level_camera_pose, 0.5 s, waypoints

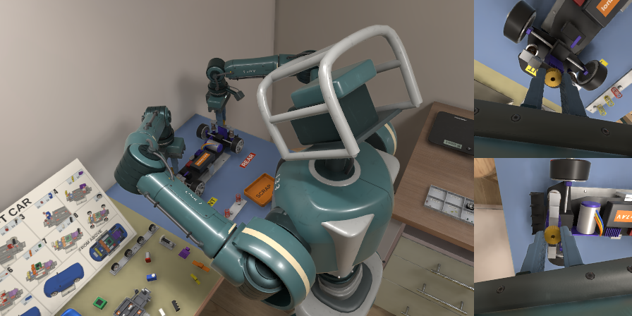R -89 802 1018, 1 100 0, -29 0 -96, 22. L -245 803 777, 0 100 1, 98 0 -18, 22. Base. Camera 938, -3 70 71, 100 4 0
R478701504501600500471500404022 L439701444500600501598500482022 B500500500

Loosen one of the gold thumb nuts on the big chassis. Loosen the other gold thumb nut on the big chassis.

R478700504501600500418501442037 L439700444500600500567500426037
